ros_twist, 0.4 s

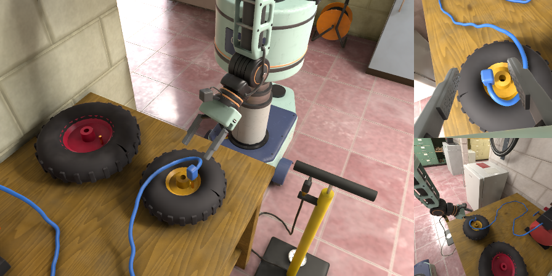R 634 92 800, 79 -19 -59, -24 -97 -1, 60. Camera 1104 377 1412, -61 -33 -72, -48 87 1

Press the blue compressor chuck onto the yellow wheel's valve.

twist: {linear: {x: -0.003, y: 0.001, z: 0.004}, angular: {x: 0.00, y: 0.00, z: 0.00}}
gripper: {position: 0.060}
